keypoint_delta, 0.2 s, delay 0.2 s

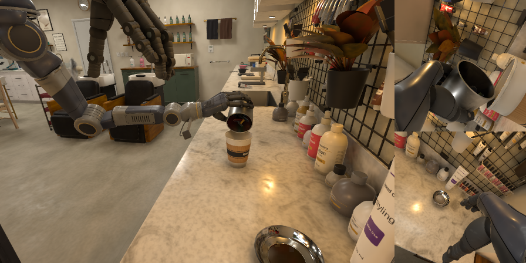R -99 25 302, 0 100 0, 97 0 -22, 96, tips 15 -12 123, 21 106 124, 4 106 125, -13 107 122, -28 104 102. L 144 218 671, 87 42 25, -49 78 40, 74, tips 15 -6 126, 21 -95 126, 4 -95 126, -12 -94 122, -28 -95 107. Camera 381, -1 38 92, 100 4 0

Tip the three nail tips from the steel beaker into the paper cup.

R499500500501500500501500500 L498502492510478506493505509t501465496i499522501m500509500r500501500l500498500
